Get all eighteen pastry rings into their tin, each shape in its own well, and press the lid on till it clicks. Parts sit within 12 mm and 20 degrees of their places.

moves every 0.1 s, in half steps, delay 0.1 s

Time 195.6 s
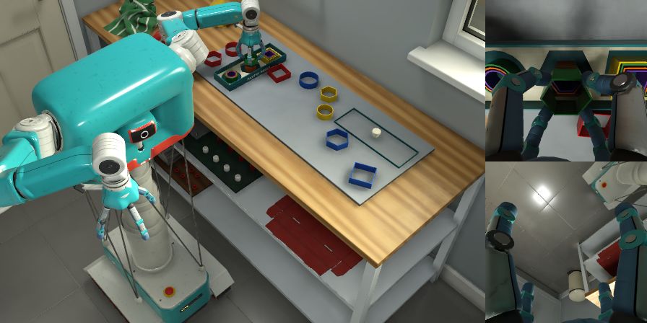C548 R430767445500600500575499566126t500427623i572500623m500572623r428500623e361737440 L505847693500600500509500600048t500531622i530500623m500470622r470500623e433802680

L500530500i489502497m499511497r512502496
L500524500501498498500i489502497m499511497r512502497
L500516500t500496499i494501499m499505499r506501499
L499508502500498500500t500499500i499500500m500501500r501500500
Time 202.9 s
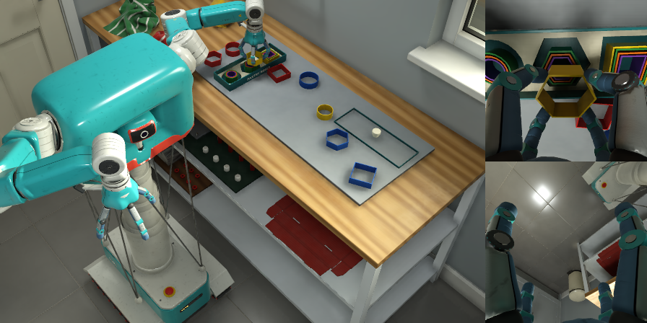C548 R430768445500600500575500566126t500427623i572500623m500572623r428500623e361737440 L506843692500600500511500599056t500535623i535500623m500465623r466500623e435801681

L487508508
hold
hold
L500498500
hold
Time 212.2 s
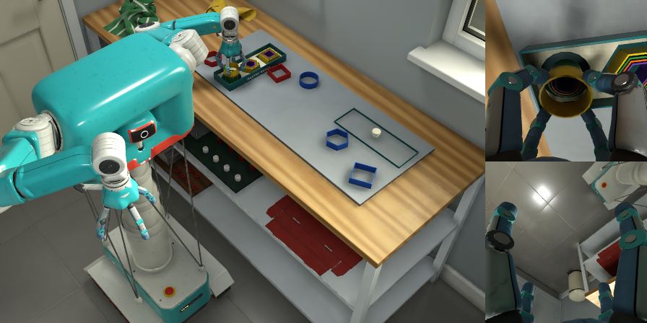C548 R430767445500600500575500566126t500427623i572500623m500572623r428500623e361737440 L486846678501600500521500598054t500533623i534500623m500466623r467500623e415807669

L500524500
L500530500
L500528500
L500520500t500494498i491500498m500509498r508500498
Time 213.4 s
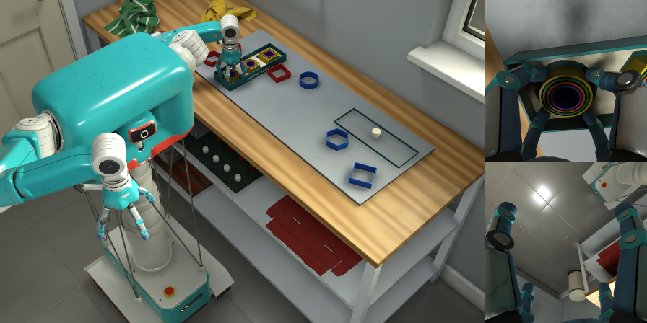C548 R430767445500600500575499566126t500427623i572500623m500572623r428500623e361737440 L486854678500600500521500598063t500538623i538500623m500462623r462500623e415811666

L498456503501502498500t500504500i504500500m500496500r496500500
L488458521501504498500t500508500i508500500m500492500r492500500
L475472538500506500500t500507500m500493500
L463484557499506502500
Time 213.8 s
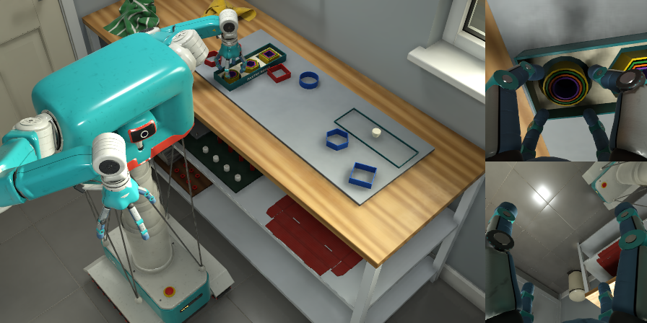C548 R430767445500600500575500566126t500427623i572500623m500572623r428500623e361737440 L485848680501600501523499597070t500542623i541500623m500458623r459500623e414807668

L456490572500506500500e477486491
L452496576500508500500e482498487
L453500575500508500500e490502490
L459502567502508501500e494500495
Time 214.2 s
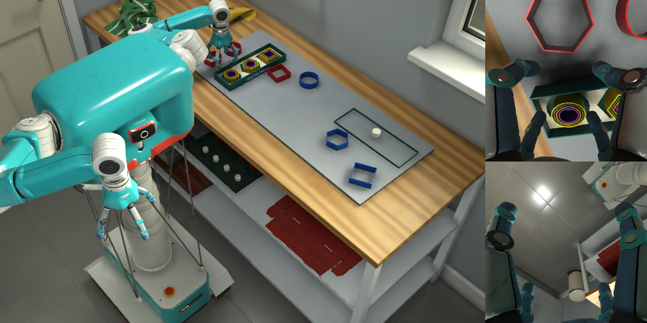C548 R430767445500600500575499566126t500427623i572500623m500572623r428500623e361737440 L474845696501600500529500596079t500546623i546500623m500454623r454500623e409804666

L466506557502508501500e497502498
L476510540502506501500e501508496
L486512522502506501500e504514495
L494508508
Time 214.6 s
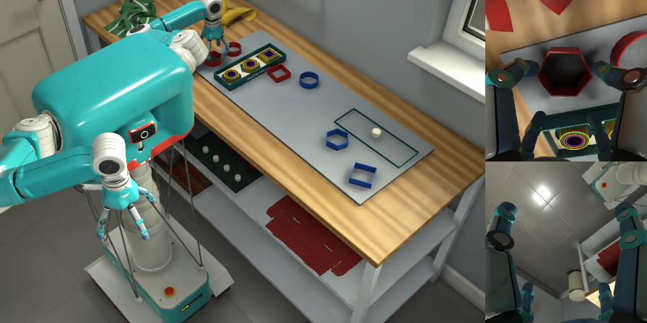C548 R430767445500600500575499566126t500427623i572500623m500572623r428500623e361737440 L468847706500600500534500594079t500546623i546500623m500454623r454500623e409805665

hold
hold
hold
L500514500
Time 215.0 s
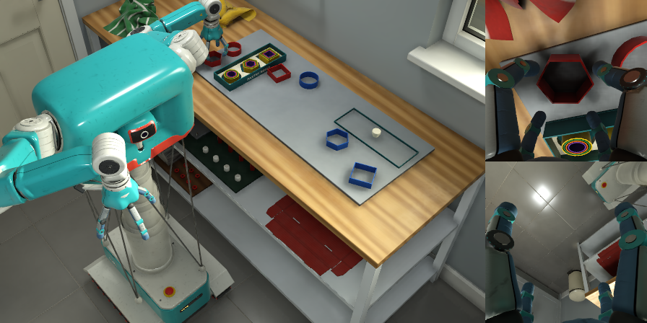C548 R430767445500600500575499566126t500427623i572500623m500572623r428500623e361737440 L467848707500600501535500594079t500546623i546500623m500454623r454500623e409806665

L497528500
L497530500
L499520502t500496500i496500500m500504500r504500500
L500512500t500495500i495500500m500505500r505500500
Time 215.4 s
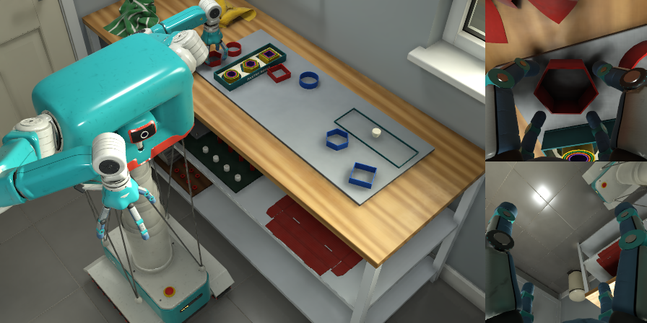C548 R430767445500600500575499566126t500427623i572500623m500572623r428500623e361737440 L467854707500600500535500594078t500546623i546500623m500454623r454500623e409808663

L500506500t500495500i495500500m500505500r505500500
Lt500495500i495500500m500505500r505500500
Lt500497500i496500500m500504500r504500500
Lt500494499i491500499m500509499r509500499
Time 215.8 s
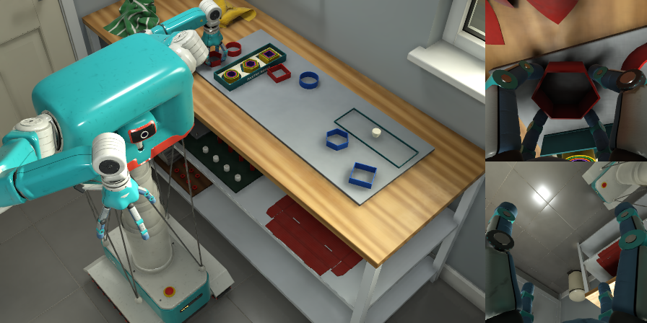C548 R430767445500600500575499566126t500427623i572500623m500572623r428500623e361737440 L467855707500600501535500594066t500540623i540500623m500460623r460500623e409808663

Lt500490498i486500497m500514497r514500497
L500494500m500514497
L500474500
L503454500t500492499i489500498m500511498r511500498
L517446493498498499500t500493499i490500499r510500499
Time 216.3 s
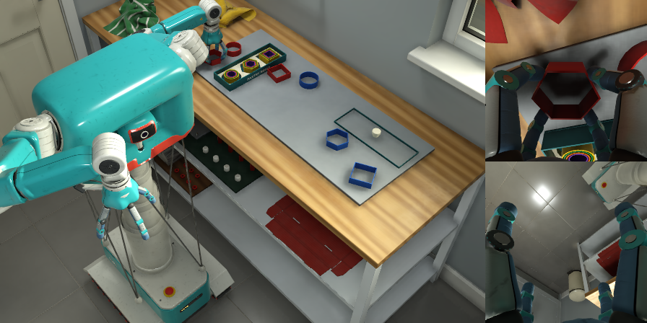C548 R430767445500600500575500566126t500427623i572500623m500572623r428500623e361737440 L467852707500600501535499594064t500539623i539500623m500461623r461500623e409807664

L538450485498494499500t500494499i491500499m500509499r509500499
L565464475500490500500r508500499e543504529
L588478467500486500500t500495499i492500499m500508499e563516533
L599490463500484500500r507500499e574520534
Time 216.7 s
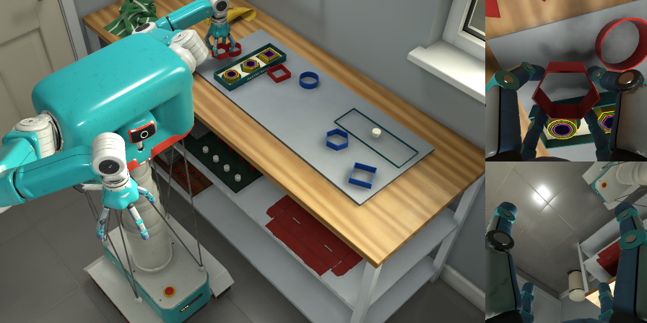C548 R430767445500600500575499566126t500427623i572500623m500572623r428500623e361737440 L480842702500600500528500596064t500539623i539500623m500461623r461500623e417806670

L599498463500482500500i493500499e579520530
L589500466500482500500m500508499e577520523
L578504470500484500500i492500499
L557508479498484499500
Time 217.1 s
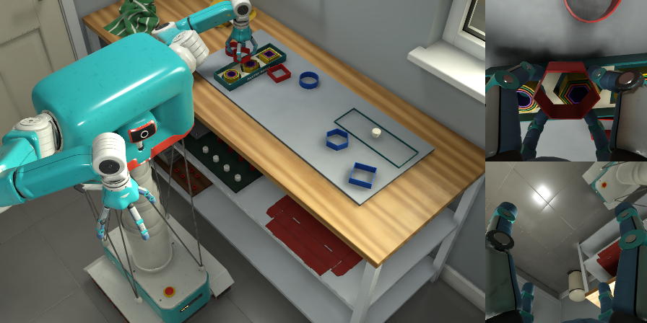C548 R430767445500600500575499566126t500427623i572500623m500572623r428500623e361737440 L500843695500600500516500599065t500539623i539500623m500461623r461500623e433810676

L534510487500486500500
L514508495500492500500
L504502498
hold
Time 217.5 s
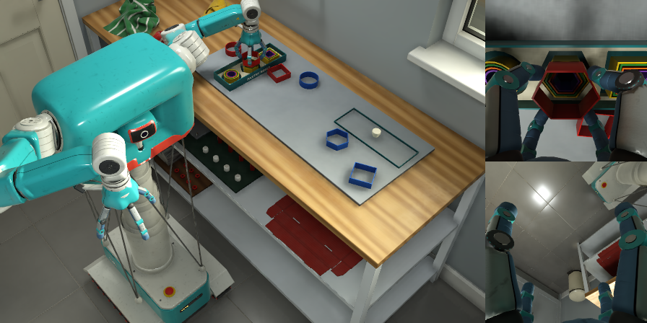C548 R430767445500600500575499566126t500427623i572500623m500572623r428500623e361737440 L505845693500600500509500600065t500539623i539500623m500461623r461500623e437812676

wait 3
L499498502
L498498503
hold
hold
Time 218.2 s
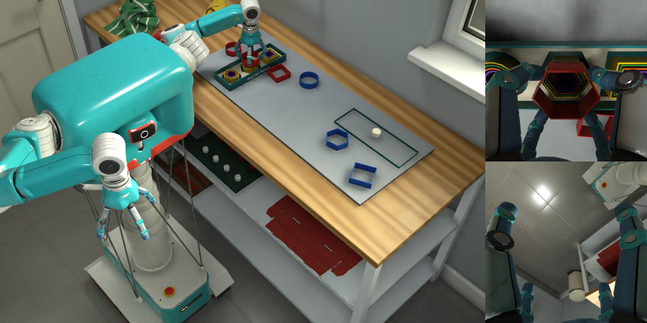C548 R430767445500600500575499566126t500427623i572500623m500572623r428500623e361737440 L504845693500600500509500600065t500539623i539500623m500461623r461500623e437812676

hold
L498500499
L498504499
L498510499
L500516500
L500524500
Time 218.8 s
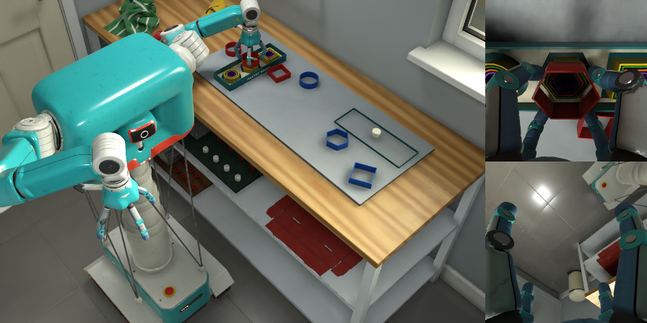C548 R430767445500600500575499566126t500427623i572500623m500572623r428500623e361737440 L504846693500600500509500600065t500539623i539500623m500461623r461500623e437812676

L500530500
L500526500
L501520498t500496499i494500499m500506499r506500499
L500512500t500499500i498500500m500502500r502500500
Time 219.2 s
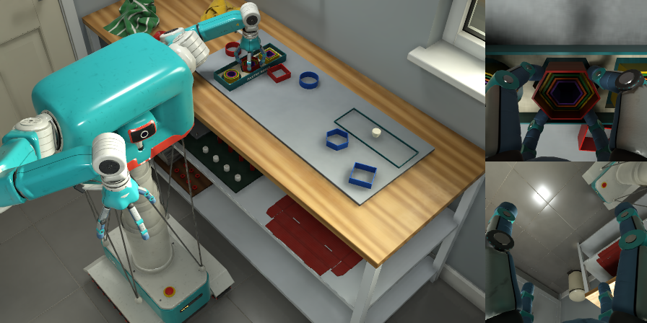C548 R430767445500600500575500566126t500427623i572500623m500572623r428500623e361737440 L504852693500600500509500600065t500539623i539500623m500461623r461500623e436815674

Lt500501500i501500500m500499500r499500500
L499500502t500502500i502500500m500498500r498500500
Lt500503500i503500500m500497500r497500500
Lt500504500i504500500m500496500r496500500
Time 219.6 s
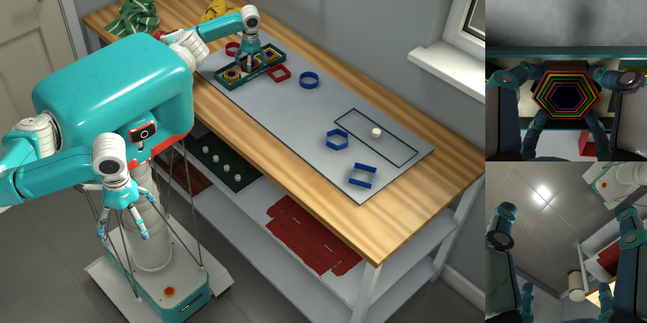C548 R430767445500600500575499566126t500427623i572500623m500572623r428500623e361737440 L504854693500600500509500600068t500541623i541500623m500459623r459500623e436815674

Lr496500500
L500494500
L500474500
L496456505t500501500i501500500m500499500
L484458525m500499500e495480511
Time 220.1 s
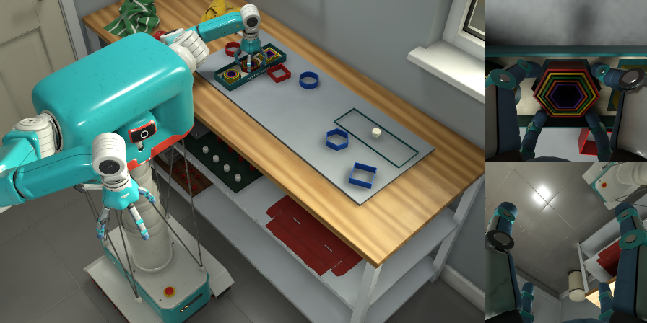C548 R430767445500600500575500566126t500427623i572500623m500572623r428500623e361737440 L504851693500600500509500600075t500544623i544500623m500456623r456500623e436813675

L470472552e487478508
L455484579500502500500e478476506
L448492593
L449500591
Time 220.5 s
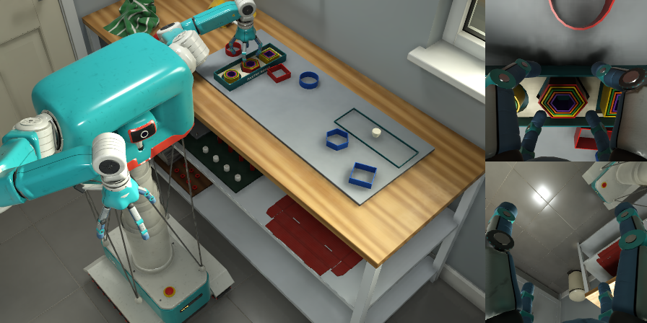C548 R430768445500600500575500566126t500427623i572500623m500572623r428500623e361737440 L497846706500600500510500600076t500545623i545500623m500455623r455500623e432808677

L454504580
L468510558500502500500
L480512535
L491510516
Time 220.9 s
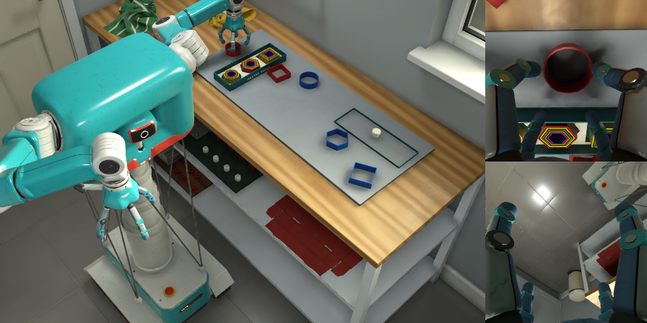C548 R430767445500600500575499566126t500427623i572500623m500572623r428500623e361737440 L488847721500600499511501599076t500545623i545500623m500455623r455500623e430804678

hold
hold
hold
hold
hold
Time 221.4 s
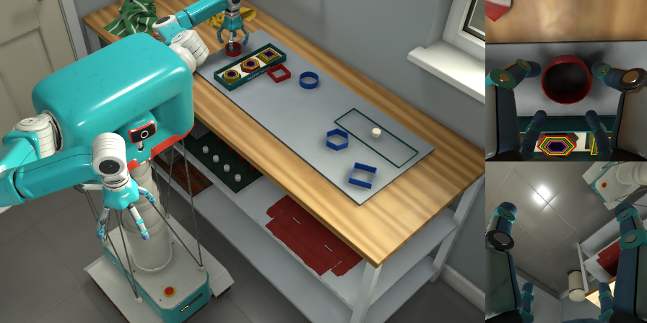C548 R430767445500600500575499566126t500427623i572500623m500572623r428500623e361737440 L487848722500600500511500599076t500545623i545500623m500455623r455500623e430804678

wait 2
L502514501
L502528501
L500528500
L498520499t500496500i496500500m500504500r504500500
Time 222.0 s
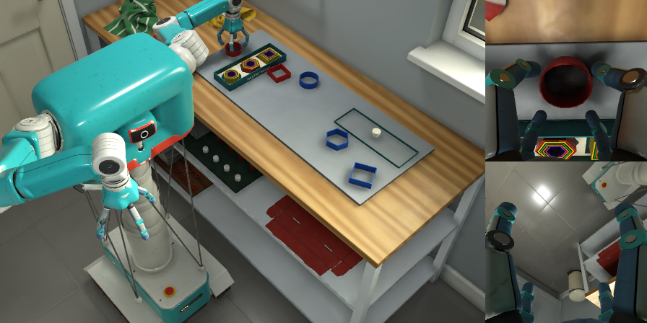C548 R430767445500600500575500566126t500427623i572500623m500572623r428500623e361737440 L488852722500600500511500599076t500545623i545500623m500455623r455500623e431806677

L500512500t500495500i495500500m500505500r505500500
L500506500t500495500i495500500m500505500r505500500
Lt500495500i495500500m500505500r505500500
Lt500497500i495500500m500505500r505500500
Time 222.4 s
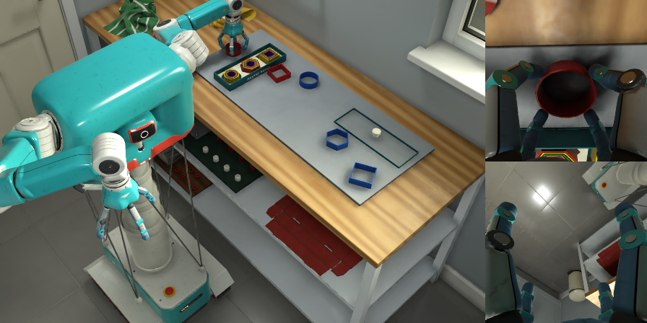C548 R430767445500600500575500566126t500427623i572500623m500572623r428500623e361737440 L487855722500600500511500599067t500540623i541500623m500460623r460500623e431807677

Lt500494499i490500498m500509498r509500498
Lt500491498i486500497m500514497r514500497
L500494500t500491498r513500497
L500474500e500496503
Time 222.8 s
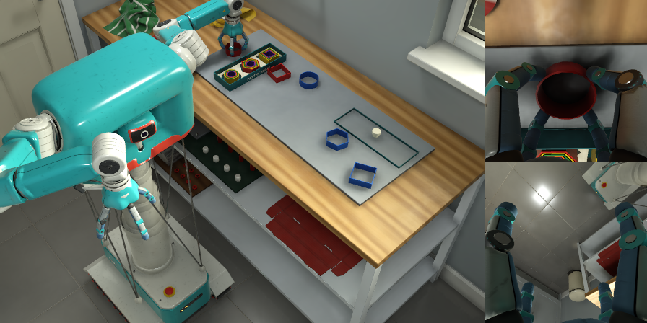C548 R430767445500600500575500566126t500427623i572500623m500572623r428500623e361737440 L487855722500600500511500599062t500538623i538500623m500463623r463500623e431807677

L500454497m500512498e500486507
L498446479i488500498m500511498r511500498e489486502
L497448453
L495464422
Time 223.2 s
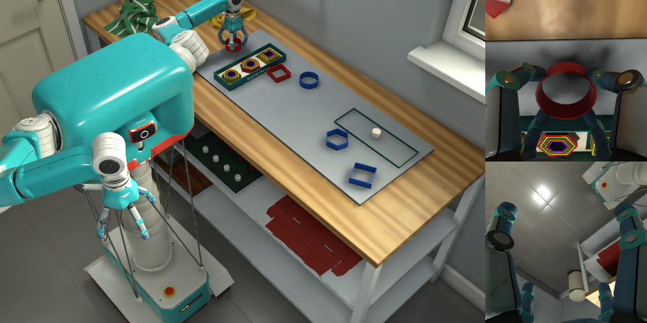C548 R430767445500600500575500566126t500427623i572500623m500572623r428500623e361736440 L487846719500600500511500599062t500538623i538500623m500463623r463500623e428805677

L494480399500498500500t500493499i489500498
L495492388m500510498r510500498
L495498388e475532470
L495500395e482534470
